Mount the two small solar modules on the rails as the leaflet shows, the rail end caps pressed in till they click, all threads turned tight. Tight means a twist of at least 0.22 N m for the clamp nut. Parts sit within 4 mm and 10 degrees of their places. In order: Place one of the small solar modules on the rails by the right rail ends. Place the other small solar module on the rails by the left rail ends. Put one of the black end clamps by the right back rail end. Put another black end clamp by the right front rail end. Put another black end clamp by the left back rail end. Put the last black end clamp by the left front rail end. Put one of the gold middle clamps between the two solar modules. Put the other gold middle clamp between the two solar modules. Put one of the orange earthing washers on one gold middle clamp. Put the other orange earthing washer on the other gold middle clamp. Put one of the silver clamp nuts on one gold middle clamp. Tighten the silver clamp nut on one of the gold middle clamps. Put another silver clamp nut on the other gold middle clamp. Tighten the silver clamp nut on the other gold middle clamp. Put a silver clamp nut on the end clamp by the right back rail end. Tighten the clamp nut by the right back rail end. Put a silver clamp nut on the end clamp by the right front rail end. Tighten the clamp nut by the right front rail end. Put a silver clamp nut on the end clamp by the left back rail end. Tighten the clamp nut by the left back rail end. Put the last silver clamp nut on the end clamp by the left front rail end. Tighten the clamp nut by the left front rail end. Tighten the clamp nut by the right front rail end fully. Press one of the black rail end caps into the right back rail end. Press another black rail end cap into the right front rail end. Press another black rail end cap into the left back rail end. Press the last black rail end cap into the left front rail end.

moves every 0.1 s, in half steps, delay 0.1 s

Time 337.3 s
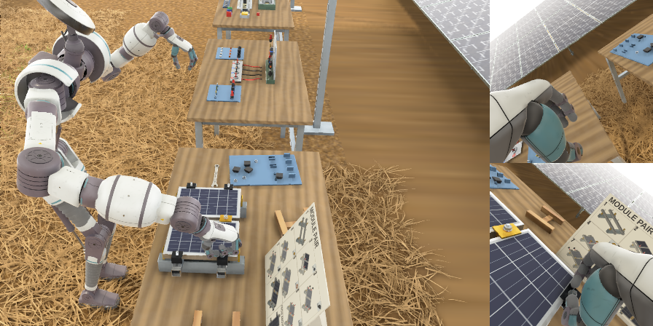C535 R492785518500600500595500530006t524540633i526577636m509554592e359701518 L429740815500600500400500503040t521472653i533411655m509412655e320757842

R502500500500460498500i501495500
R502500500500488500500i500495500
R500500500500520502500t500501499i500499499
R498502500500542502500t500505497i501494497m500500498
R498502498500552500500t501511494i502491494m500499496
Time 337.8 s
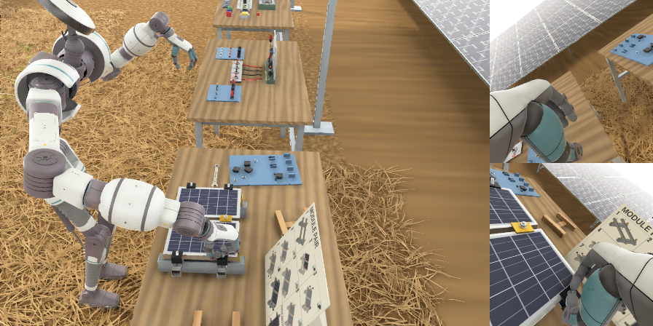C535 R492785518499600500593501536002t524541633i527572635m509554592e361702519 L429740815500600500400500503040t521472653i533411655m509412655e320757842

R498502498500556500500t502512494i502489494
R498502500500558498500t502513494i502488494m500500496
R498500500500558498500m500500496
R498500500500556500500m500500496
R498500500500556500500m500500496
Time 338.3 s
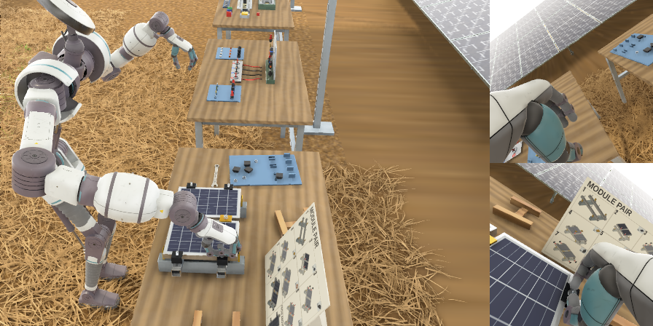C535 R492785518500600501600501491000t523542633i527572635m509554586e356700517 L429740815500600500400500503040t521472653i533411655m509412655e320757842

R498500500498558500500
R498500500498566500500t503513494m500500496
R498500500498574500500
R498500500500580500500
R498500500500592500500m500502498
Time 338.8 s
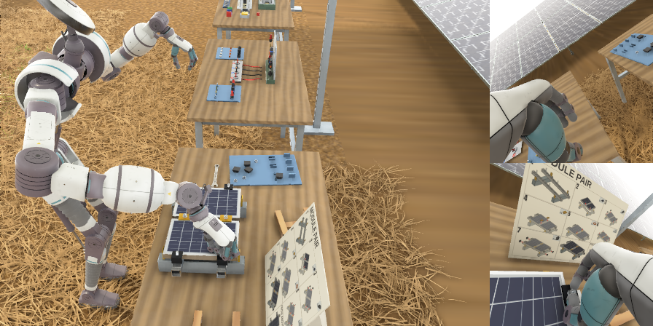C535 R491785518500600501573500432000t523542633i527572636m509554580e360701518 L429740815500600500400500503040t521472653i533411655m509412655e320757842

R498500500500606502500e586506530
R500500502500612502500
R502500502499614504500
R502498502499614504500e612512557
R502498502499614504500
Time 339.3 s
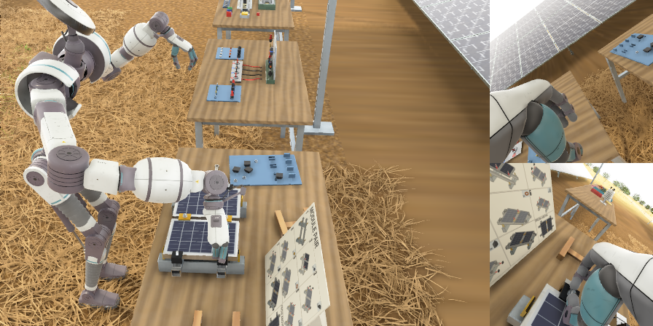C535 R491785518501600501494502400001t523542634i527572636m509556579e378703525 L429740815500600500400500503040t521472653i533411655m509412655e321757842

R502498502499614504500
R502498500499616504500e601522573
R504498501499616504500
R504498501501610504500
R502500500502584502500e564512562
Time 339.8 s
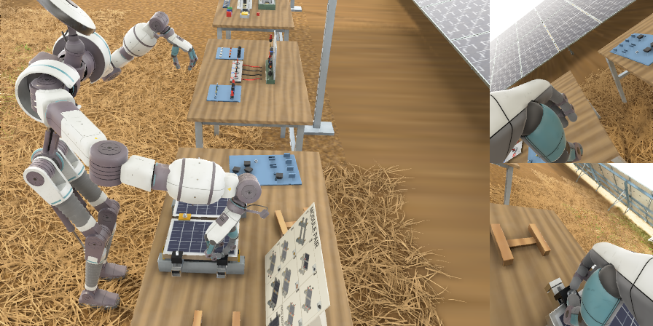C535 R491785519501600500407501463000t523544633i527572636m509556579e407710545 L429740815500600500400500503040t521472653i533411655m509412655e321757842

R502500500502554502500t504510495e543494542
R500500500500526502500t504512495i503487493
hold
hold
hold
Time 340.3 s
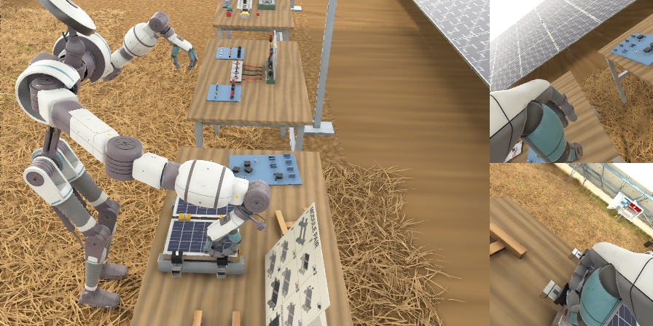C535 R492784519500600499401500487000t524544633i529571636m509556579e412710551 L429740815500600500400500503040t521472653i533411655m509412655e321758842

R499500496502490500500t502509496i501490494
R499498496502474500500t501503499i500497499
R499496496500440500500t500499500i500501500
R499498496500406500500e436468440
R496500497500388500500t500499500i500501500
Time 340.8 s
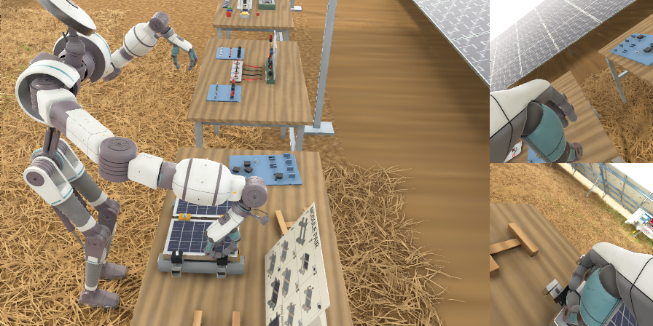C535 R492784519500600499409500458000t524543633i529572636m509556579e409708546 L430740815500600500400500503040t521472653i533411655m509412655e321758842

R496500497500384498500t500499500i500502500
R496502497500384498500t500497500i500504500e403474430
R498500498500384498500t500496500
R498502498500384500500
R498502498500384500500t500499500i499502500m500499506e388490443
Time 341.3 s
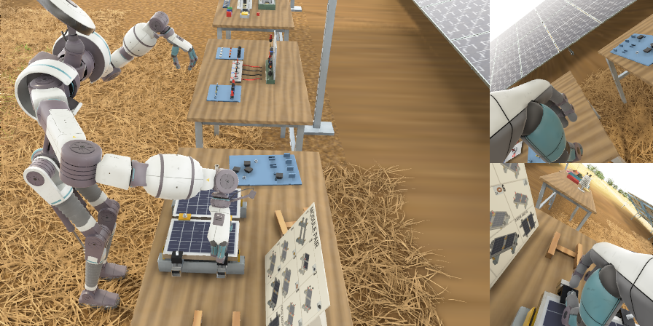C535 R491785518499600500501500400007t524539633i529576636m509556579e381701526 L429740815500600500400500503040t521472653i533411655m509412655e320757842

R500500498502384498500t500501500i498501500m500500507
R500500498502386498500m500500507
R500498498503400496500m500500507e418496471
R502500498503416496500m500499506
R502500498503424496500m500499505e457490488
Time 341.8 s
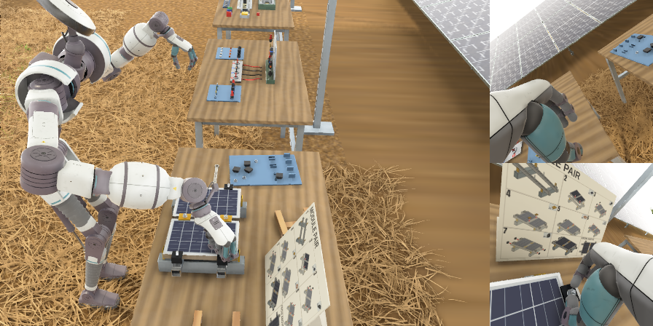C535 R491785518499600499581501441006t524540634i527577636m509555590e360699518 L429740815500600500400500503040t521472653i533411655m509412655e321758842

R502500498502432498500
R503498496502440498500
R502504500502442498500
R502500498502444498500
R503498496502444498500
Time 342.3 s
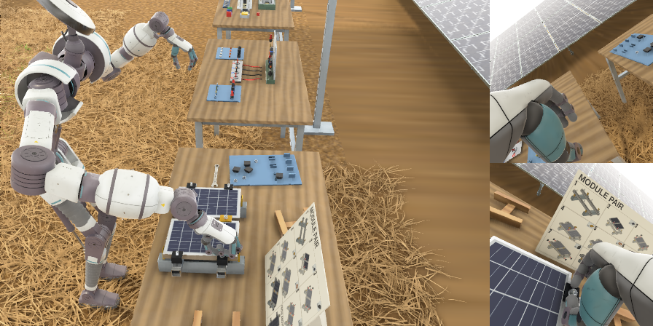C535 R492785518499600499599500488005t524540633i527577636m509554593e356699517 L429740815500600500400500503040t521472653i533411655m509412655e320757842

R502502498502444500500
R504500499502446500500
R504502501502446500500i500499500
R504500501502450498500t500504500i500495500e529526509
R502500500502456498500t500505500i501494500
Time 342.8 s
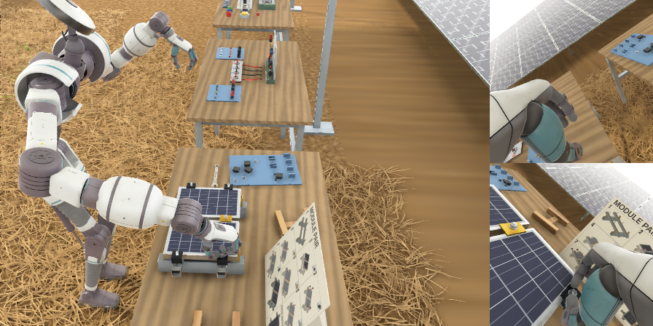C535 R492785518500600500593501537005t524540633i527576636m509554593e360701518 L429740815500600500400500503040t521472653i533411655m509412655e320757842

R500502500500478500500i501494500
R500500498500510500500t500500499i500499499
R500502498500538502500t500505497i500495497m500500498
R498502498500550502500t501510494i502491494m500499496
R498500500500556500500t501512494i502488493
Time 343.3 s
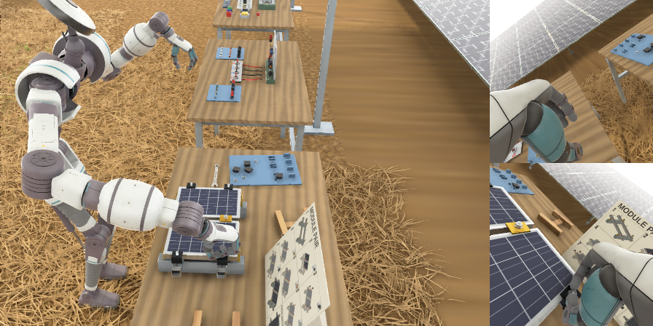C535 R492785518499600500596501529001t524542633i527572636m509554591e360703518 L429740815500600500400500503040t521472653i533411655m509412655e321757842

R498500500500556498500t502512494m500500496
R498500500500556498500t502513494i502487494m500500496
R498500500500556500500m500500496
R498500500500558500500t503513494m500500496
R498500500498558500500
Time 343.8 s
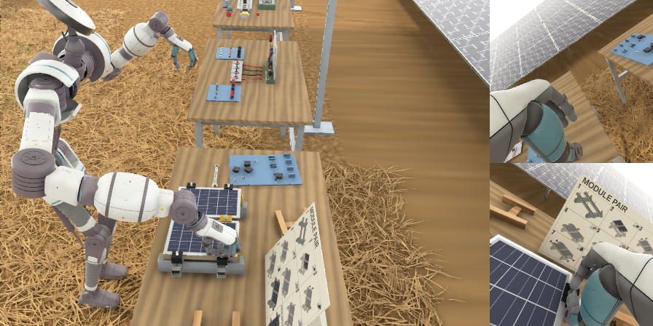C535 R492785518500600501598501479000t523542634i527572636m509553584e355701517 L429740815500600500400500503040t521472653i533411655m509412655e321757842

R498500500498562500500m500500496
R498500500500570500500
R498500500500576500500e537498511
R498500502500588502500m500502498
R498500502500604502500
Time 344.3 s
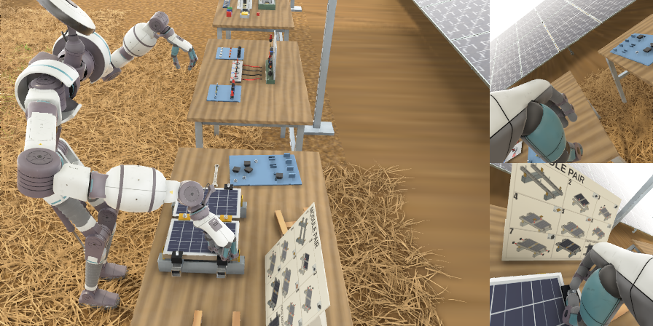C535 R491785518501600501565501424001t524542634i527571636m509554580e362701519 L429740815500600500400500503040t521472653i533411655m509412655e321757842

R500500502500612502500e597506536
R500498502500614502500
R500498502499614504500
R502498502499614504500e611514563
R502498502499614504500
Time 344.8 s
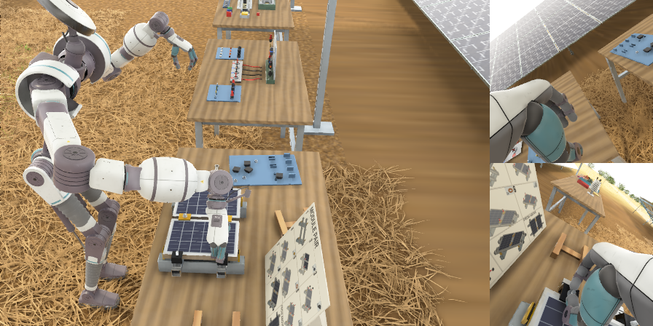C535 R491785518502600501479501402002t524541634i527571636m509555579e381704527 L429740815500600500400500503040t521472653i533411655m509412655e321758842

R504498503501614504500
R504500503501614504500e596526576
R504498503501614504500
R504500503501594504500e573514570
R502500502502564502500
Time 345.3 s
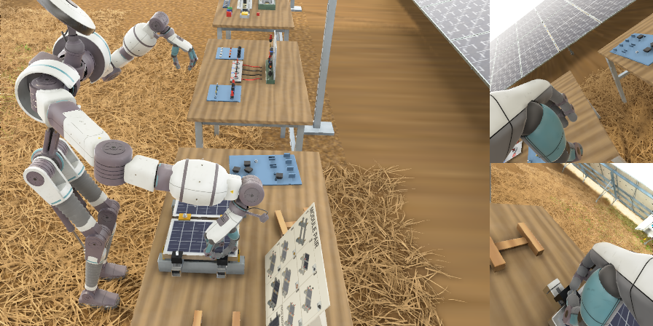C535 R491785519501600500406501466001t523542634i527572637m509555579e406710544 L429740815500600500400500503040t521472653i533411655m509412655e321757842

R502500500502532502500e529494530
R500500500502512500500
hold
hold
R500496498500490500500t502512494i502489493
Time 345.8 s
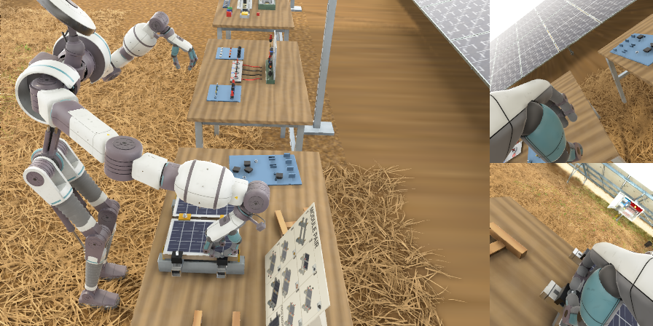C535 R491785519501600500401500486001t524542634i527572637m509555579e412710550 L429740815500600500400500503040t521472653i533411655m509412655e321758842

R500494498500474500500t501505497i501495497
R500494498500440500500t500499501i500501500
R499496496500406500500t500498501
R498500498500388500500t500497501e421466431
R496502499500386500500t500497500i500502500
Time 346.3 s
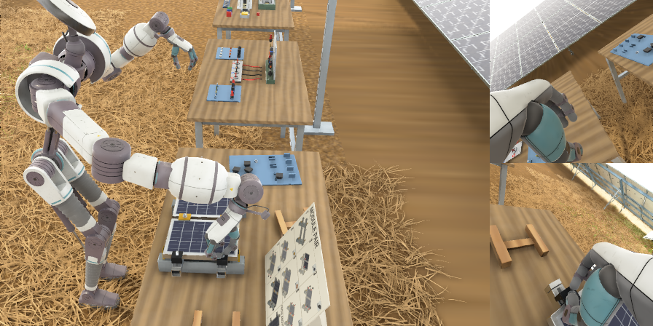C535 R491784518500600500427500432002t524542634i527572637m509555579e401705539 L430740815500600500400500503040t521472653i533411655m509412655e321758842

R498500500500384500500t500497500i500503500
R498502498500384498500t500497499i499505499m500499505e396480433
R498500498500384498500t500499499m500498509
R498500498500386498500i500502499m500498509
R500500498502384498500t500501500m500500508e391492452
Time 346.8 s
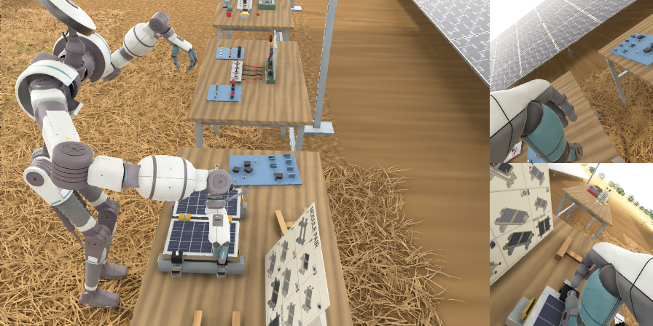C535 R491785518499600499522500402007t524539633i526577636m509553587e375700524 L429740815500600500400500503040t521472653i533411655m509412655e321758842

R500500498502386498500i500499500
R502500498503400496500m499501503
R502500498503416496500e444492482
R502502498502426498500m500500501
R502500498502434498500
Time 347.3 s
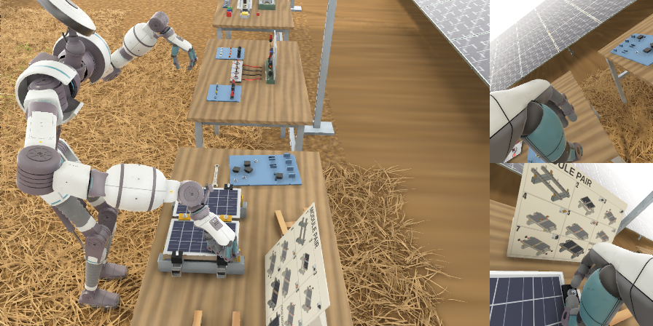C535 R491785518499600499588501453006t524539633i526577636m508554592e358699517 L429740815500600500400500503040t521472653i533411655m509412655e321758842

R500500498502440498500
R502500498504442499500
R503500496504444499500
R502500498502446498500
R502502498502446498500e515502505
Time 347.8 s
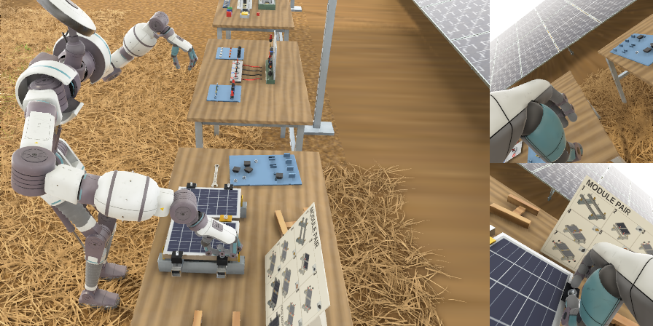C535 R492785518499600499600501503006t524539633i526577636m509554592e356700517 L429740815500600500400500503040t521472653i533411655m509412655e321758842

R504500501502446500500
R504500501502446500500i500499500e529522509
R502504500502448500500t500504500i501496500
R502502498502456500500t500505500i501495500
R502498500502480498500i501495500
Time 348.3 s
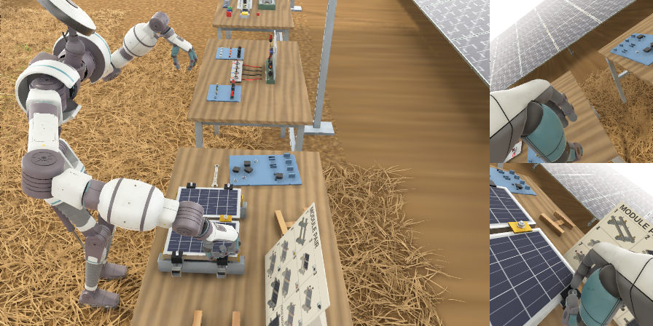C535 R492785518500600500588500547002t524542634i527573636m509554593e363704519 L429740815500600500400500503040t521472653i533411655m509412655e321758842

R500502500500510500500t500499500i500495500
R498502500500536502500t500502498i500497498
R498502500500550502500t501507496i501493496m500500497
R496502497500556500500t502512494i502490494m500499496
R496502497500558498500t502513494i502489493m500500496
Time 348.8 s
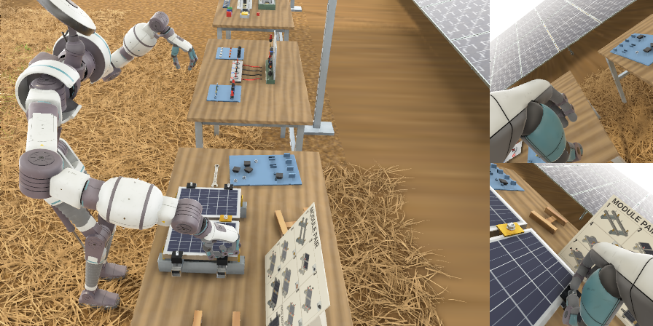C535 R492785518499600500598501520001t524541633i527572636m509554590e358702518 L429740815500600500400500503040t521472653i533411655m509412655e321758842

R496502499500558500500i502488493m500500496
R498502500498558500500t502513494m500500496
R498500500498558500500m500500496
R498500500498558500500m500500496
R498500500500562500500
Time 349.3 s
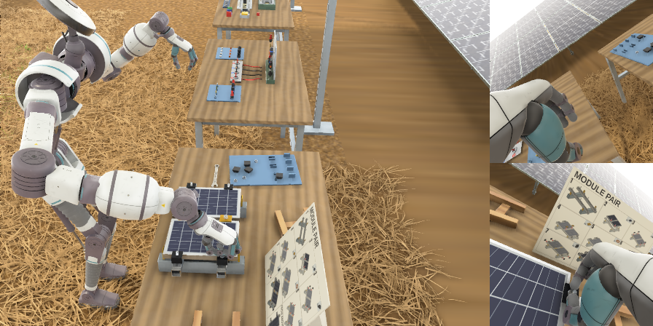C535 R492785518499600500597501474001t523542633i527572636m509554584e356701517 L429740815500600500400500503040t521472653i533411655m509412655e321758842

R498500500500570498500m500500496
R498500500498578498500
R498500500498590500500e558500519
R498500500500602502500m500502498
R498498502500610502500
